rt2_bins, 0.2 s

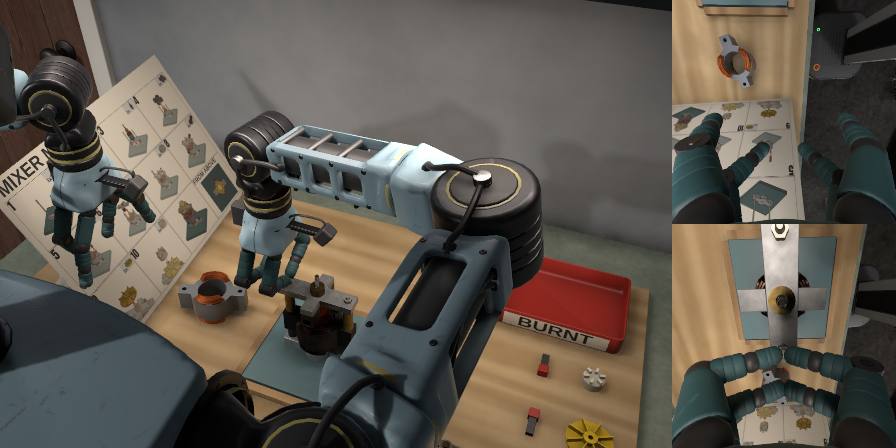R 459 -18 145, 0 0 -100, -100 7 0, 0, tips 19 -9 109, 19 8 109, -19 6 108, -19 -6 108. L 392 195 211, 0 -1 -100, -100 6 0, 112, tips 19 64 132, 19 -71 129, -19 -24 131, -19 24 131. Base. Camera -116 -324 780, 72 27 -64, 34 -94 -1

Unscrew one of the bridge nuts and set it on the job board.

0 122 126 128 129 128 219 255 128 129 127 128 127 128 128 127 128 128 129 127 128 128 128 128 128 128 0 128 128 128 128 128 128 128 128 128 128 128 128 128 128 128
